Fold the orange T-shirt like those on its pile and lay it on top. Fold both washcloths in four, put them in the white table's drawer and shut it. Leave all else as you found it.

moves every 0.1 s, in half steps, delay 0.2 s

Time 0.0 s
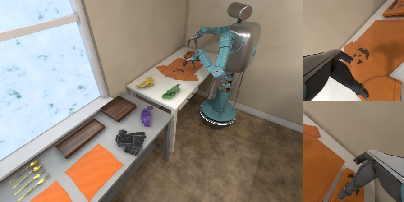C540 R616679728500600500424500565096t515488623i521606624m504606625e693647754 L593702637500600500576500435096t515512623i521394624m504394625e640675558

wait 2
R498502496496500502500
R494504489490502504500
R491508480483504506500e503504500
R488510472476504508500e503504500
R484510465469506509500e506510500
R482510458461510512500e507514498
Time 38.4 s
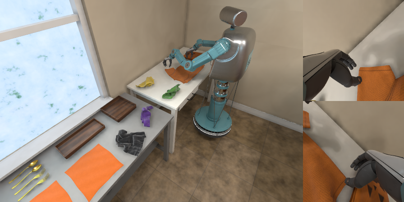C540 R609716725500600500420500560037t515521624i521573625m504574625e702673717 L538715674500600500580500440037t515478624i521427625m505426625e585673592

R497526503 L494526506
R499526501 L497526503
R500524500 L499526501
R500524500i500499500 L499524501
R500520500 L499520501
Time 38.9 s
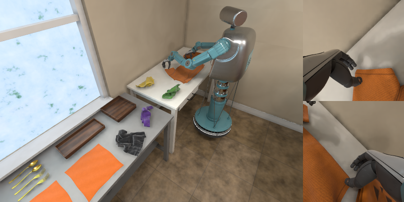C540 R607723726500600500420500560037t515521624i521573625m504573625e701675715 L535723677500600500580500440037t515479624i521427625m504427626e586672596

R499516501 L499514501
R499510501 L499510501
hold
Rt500501500
hold
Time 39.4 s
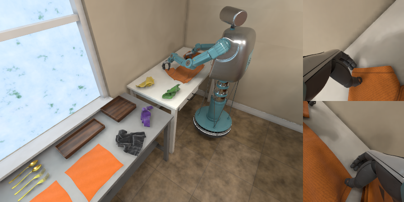C540 R607728727500600500420500560038t515520624i521572625m504573625e700676714 L535727677500600500580500440037t515479624i521427625m504428626e587672598

Lt500497500i500503499m500502499
Rt501508499i500495500m500498500 Lt501488498i500509498m500505498
Rt500502500i500498500 Lt501479495i500514497m500508498
Rt501508499i500495499m500498500 Lt501480495i500513497m500508498
Rt501517496i500490497m500494498 Lt501483494i499511497m500508498
Rt500501500i500499500m500500501 L500502500t499514504i500491503m500496502
Rt500507499i500495500m500497500 Lt499519506i500488504
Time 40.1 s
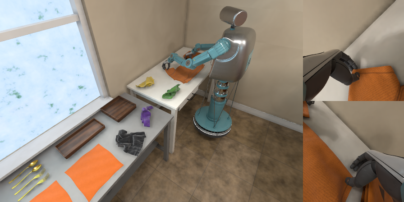C540 R607728727500600499420500560031t515524624i521569625m504571625e700676713 L535727677500600500580500440008t516461620i521440623m504435624e587672598

Rt499491502i500505502m500501501 Lt499519505i501488503
Rt499491502 Lt499507501i500496500
Rt499490502 Lt500504500
Rt500492502 Lt500502500i500501500
R500500500t500494501 L500500500
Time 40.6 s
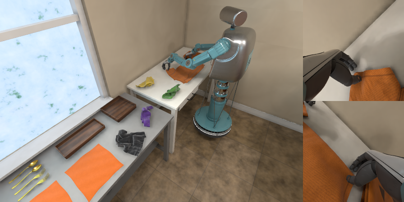C540 R607728727500600500420500560024t515528623i521567625m504568625e700677713 L535728677500600500580500440029t515475624i521430625m504431625e587672598

Rt500495501
R500502500
Lt500500501
Rt501499500
Rt501500500
Rt501501500
Rt501502500i500499500 Lt500499500i500501500m500501500
Rt501503500i500499500m500499500 Lt500499499
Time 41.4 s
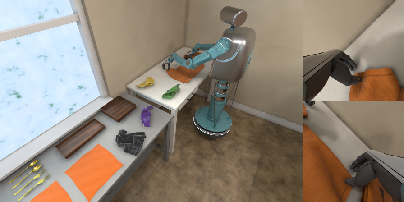C540 R607727727500600500420500560031t515522625i521568626m504569625e700676714 L535727677500600500580500440029t515476625i521432625m504432625e587672598

R501504501m501500500 L500504500t500498499i500501500
R501506501t501507499i500497500m500499500 Lt500498499
Rt500504499i500500499m500499500 L500504500t500498500
R501506501t500505499i500499500m500498500 Lt500497500i500502500m500502500
Rt500504499i500498500m500499500 Lt500497499i500503499
Rt501511498i500492499m500497499 Lt501488497i500508498m500505498
Rt500501500i500499500m500499500 Lt500498500i500502500m500501500
Rt501508498i500495498m500496499 Lt501493498i500504499m500503499
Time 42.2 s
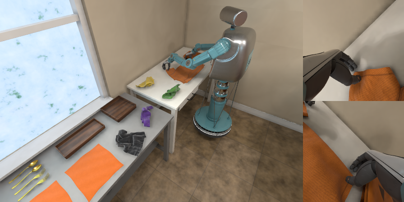C540 R607728727500600499420500560024t515527624i521566625m504567625e700676714 L535728677500600500580500440024t515473624i521434625m504434625e587672598

Rt501516495i499490496m500493498 Lt500505502i500497501m500499501
R500504500t502522492i499486495m500492497 Lt501494499i500505499m500503499
Rt501516494m500494498 Lt501484495i499511497m500506498
Rt501507498i500494499m500498500 Lt502480493i499514495m500508497
Rt501505499i500495499 Lt501486495i500509497
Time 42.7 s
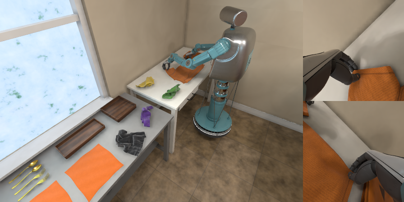C540 R607728727500600500420500560001t516542621i520556622m504560623e701677713 L535728677500600500580500440014t516467623i521438625m504436625e587672598

Rm500499501 Lt501491497i500506498m500503500
Rt500505499 Lt501490496i500508497m500502500
Ri500494499 Lt501488496i499510497m500503500
Rt501508498i500492498m500497500 Lt501486494i499512496m500504499
Rt501515494i499487496m500495499 Lt502483492i499514495m501505499
Rt502519492i499485494m500493498 Lt502479490i499517493m501506498
